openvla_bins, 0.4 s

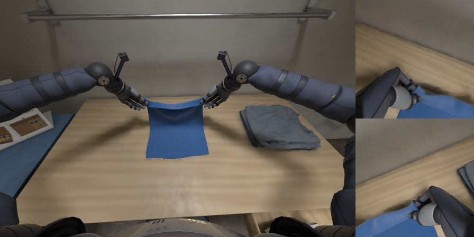R 122 -84 572, -71 49 50, 48 -18 86, 0, tips 15 41 125, 20 54 126, 4 49 125, -12 47 122, -28 49 109. L -154 -77 568, 71 47 52, 51 16 -84, 0, tips 14 -37 125, 21 -50 125, 5 -48 125, -12 -47 122, -28 -49 109. Base. Head 0 49. Camera 1388, 0 -66 -75

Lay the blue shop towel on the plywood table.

128 125 150 126 128 128 0 128 128 128 128 128 128 128 128 128 128 128 128 128 128 128 128 126 150 126 128 128 0 128 128 128 128 128 128 128 128 128 128 128 128 128 128 128 128 128 128 128 128
